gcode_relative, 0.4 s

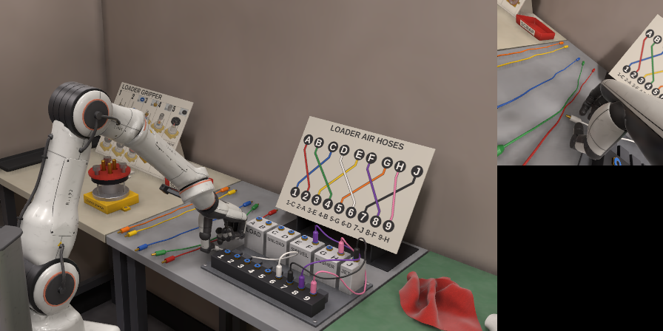R 597 -216 10, 4 5 -100, 93 -37 2, 8, tips 24 46 154, 25 88 157, 9 61 105, -14 57 94, -30 55 85. Base. Camera -938 -658 890, 91 21 -36, 23 -97 2

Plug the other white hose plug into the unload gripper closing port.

G91 G1 X1.9 Y2.9 Z-2.6 A-1.3 B1.3 C-1.8 S7.7
